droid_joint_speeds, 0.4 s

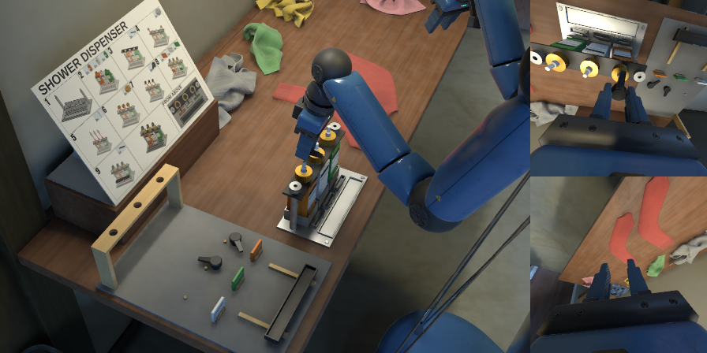R joints 39 -5 142 0 -112 0, 347 -436 1121, 33 -27 -90, 64 77 0, 32. L joints -29 13 103 -5 -107 27, 488 15 1020, 17 0 -99, 0 100 0, 26. Torso joints 815. Base. Camera 137 928 1910, 31 -63 -71, -89 -45 1

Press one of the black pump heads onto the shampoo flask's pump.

[0.00, 0.00, 0.00, 0.00, 0.00, 0.00, 0.66, 0.02, -0.05, -0.03, 0.02, 0.10, -0.04, 1.00, 0.000, 0.000, 0.000, 0.000]
